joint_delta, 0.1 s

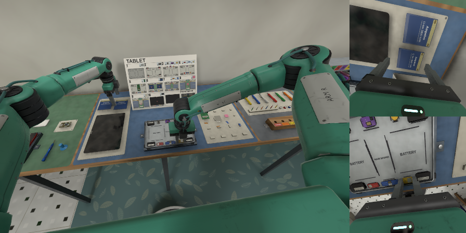R joints 99 28 -119 115 -93 64 86, 474 -91 19, 0 0 -100, 0 -100 0, 25. L joints 88 21 -99 44 96 -82 -68, 796 258 65, -1 0 -100, 100 -1 -1, 98. Torso joints 593. Base. Camera 132 -11 576, 67 -10 -74, -14 -99 0

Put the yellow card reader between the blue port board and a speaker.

R499500500500500500495515 B500500500
